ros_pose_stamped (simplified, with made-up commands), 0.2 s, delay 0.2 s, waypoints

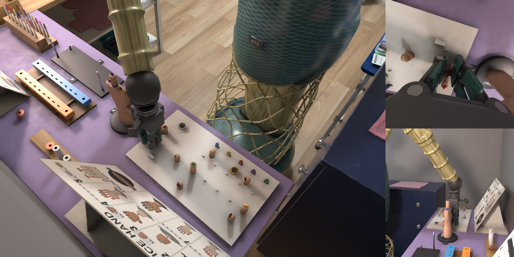R 661 -35 866, 0 0 -100, 0 -100 0, 17. Camera 952 375 1628, -44 -37 -82, -67 74 2
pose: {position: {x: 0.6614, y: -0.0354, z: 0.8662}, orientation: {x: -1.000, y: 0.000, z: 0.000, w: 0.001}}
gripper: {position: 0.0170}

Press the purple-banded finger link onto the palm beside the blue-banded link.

pose: {position: {x: 0.6608, y: -0.0438, z: 0.9365}, orientation: {x: -1.000, y: -0.003, z: -0.001, w: 0.001}}
gripper: {position: 0.0001}
